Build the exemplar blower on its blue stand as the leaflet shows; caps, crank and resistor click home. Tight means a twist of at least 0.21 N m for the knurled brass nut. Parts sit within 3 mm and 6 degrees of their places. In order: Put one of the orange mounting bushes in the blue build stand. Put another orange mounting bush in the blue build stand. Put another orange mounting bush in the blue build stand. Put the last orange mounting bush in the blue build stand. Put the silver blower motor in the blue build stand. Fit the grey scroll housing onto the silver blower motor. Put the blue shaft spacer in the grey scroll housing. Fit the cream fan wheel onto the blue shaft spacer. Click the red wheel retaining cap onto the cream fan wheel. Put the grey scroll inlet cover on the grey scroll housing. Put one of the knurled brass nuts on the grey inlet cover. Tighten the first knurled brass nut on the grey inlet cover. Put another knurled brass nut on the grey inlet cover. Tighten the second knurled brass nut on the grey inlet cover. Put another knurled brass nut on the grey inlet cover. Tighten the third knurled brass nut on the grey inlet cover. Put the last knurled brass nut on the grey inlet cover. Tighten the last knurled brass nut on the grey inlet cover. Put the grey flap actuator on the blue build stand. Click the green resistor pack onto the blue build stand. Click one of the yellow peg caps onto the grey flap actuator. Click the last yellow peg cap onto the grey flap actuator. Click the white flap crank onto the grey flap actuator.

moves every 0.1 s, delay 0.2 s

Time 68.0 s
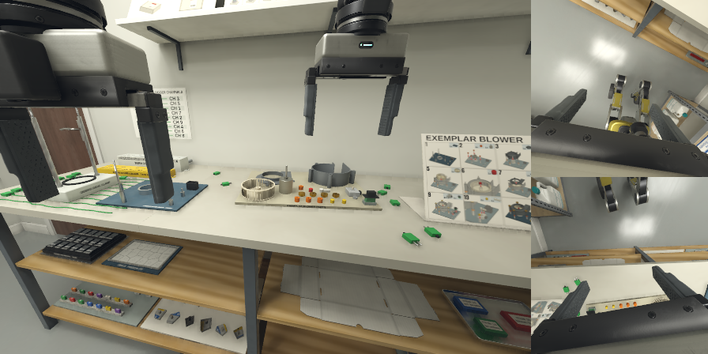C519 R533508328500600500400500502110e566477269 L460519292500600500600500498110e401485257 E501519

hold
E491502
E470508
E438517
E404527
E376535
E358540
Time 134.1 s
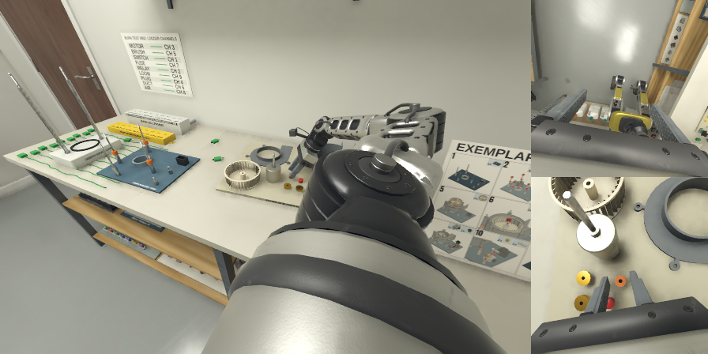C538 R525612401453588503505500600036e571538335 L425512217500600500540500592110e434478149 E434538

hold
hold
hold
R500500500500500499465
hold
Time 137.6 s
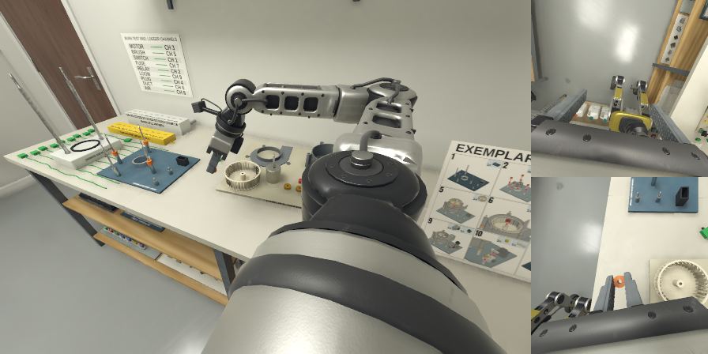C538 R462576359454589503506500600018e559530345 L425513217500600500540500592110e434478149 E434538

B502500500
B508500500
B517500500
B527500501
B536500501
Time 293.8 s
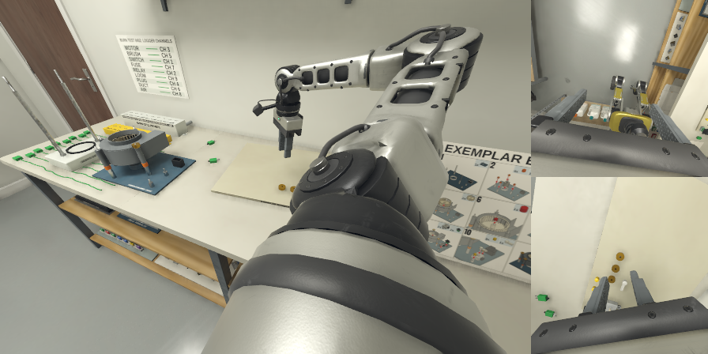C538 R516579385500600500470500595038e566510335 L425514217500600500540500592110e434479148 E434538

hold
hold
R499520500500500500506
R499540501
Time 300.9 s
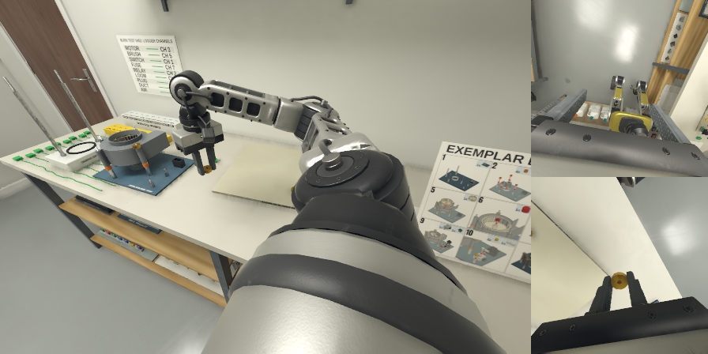C538 R459578359500600500431500428026e528541354 L425514217500600500540500592110e433479149 E434538

B545500502
B552500502
B557500502
B562500502
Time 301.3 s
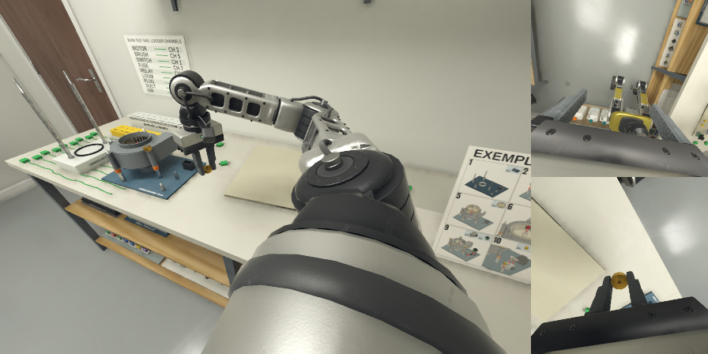C538 R459578359500600500431500428026e526541355 L425514217500600500540500592110e431479150 E434538

B566500502
B569500502
B571500502
B572501503
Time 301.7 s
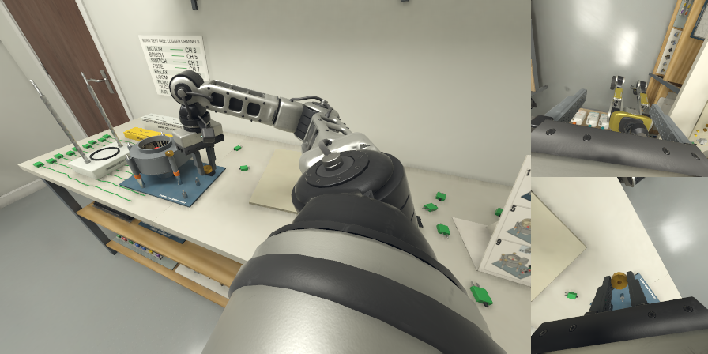C538 R459579359500600500431500428026e528541354 L425514217500600500540500592110e433479148 E434538

B572501503
B571500503
B569500502
B565500502
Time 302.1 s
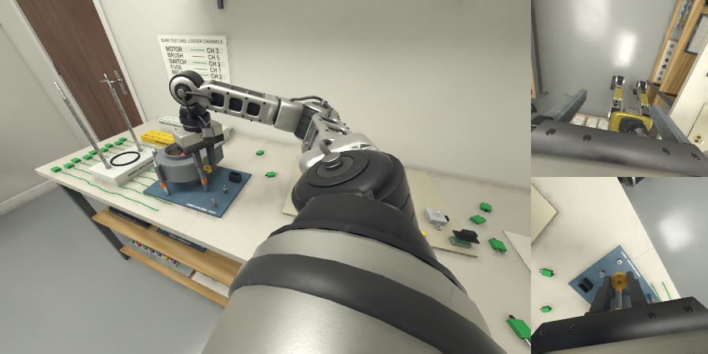C538 R459579359500600500431500428026e529541354 L425514217500600500540500592110e434479148 E434538

B561500502
B555500502
B549500502
B542500501
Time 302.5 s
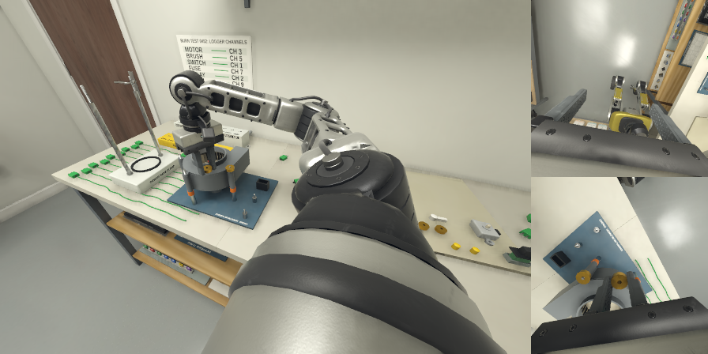C538 R459579359500600500431500428026e529541354 L425514217500600500540500592110e434479148 E434538

B535500501
B527500501
B519500501
B510500500
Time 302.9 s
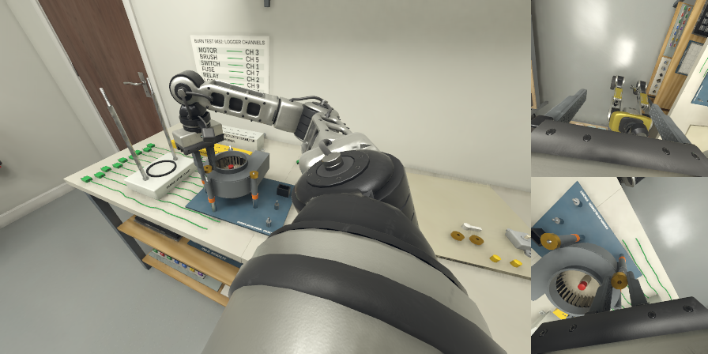C538 R459579359500600500431500428026e529541354 L425514217500600500540500592110e434479148 E434538

hold
hold
hold
hold
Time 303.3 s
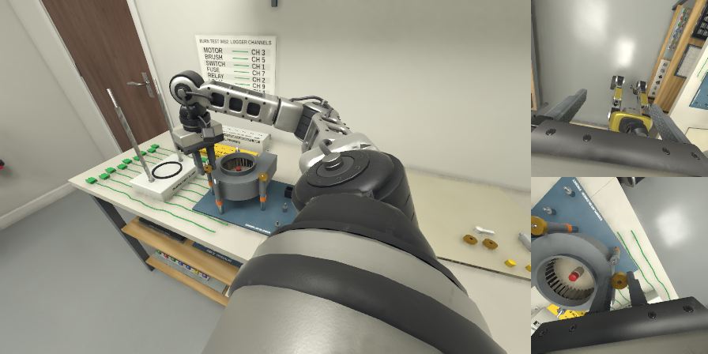C538 R459579359500600500431500428026e529541354 L425514217500600500540500592110e434479148 E434538

R500500500
hold
hold
hold
hold
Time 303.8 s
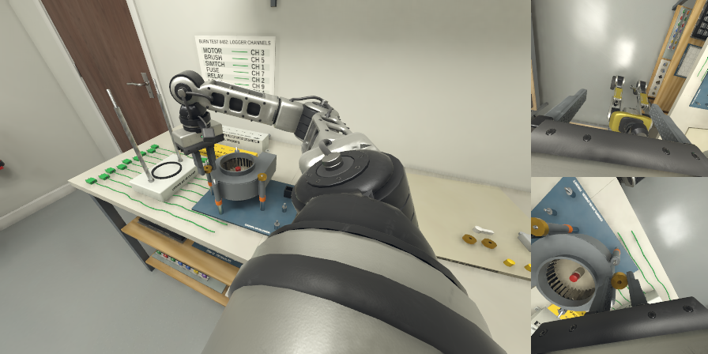C538 R459579359500600500431500428026e529541354 L425514217500600500540500592110e434479148 E434538

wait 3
R504502497
R509504493
R511505492
R510505493500501500500
R506505495
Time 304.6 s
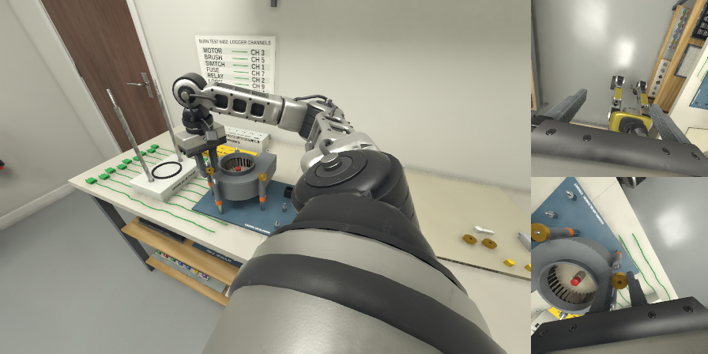C538 R461580358500600500431500428026e531541354 L425514217500600500540500592110e434479148 E434538

R502504498
R501504500
R500505501
R500509500
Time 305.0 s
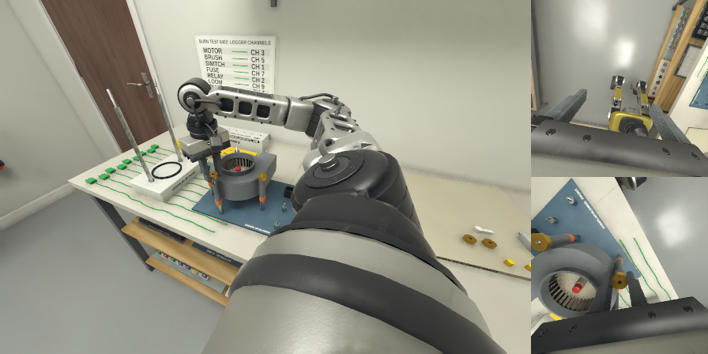C538 R463582356500600500430500428026e534539354 L425514217500600500540500592110e434479148 E434538

R500512500
R500508500
R500503500
hold
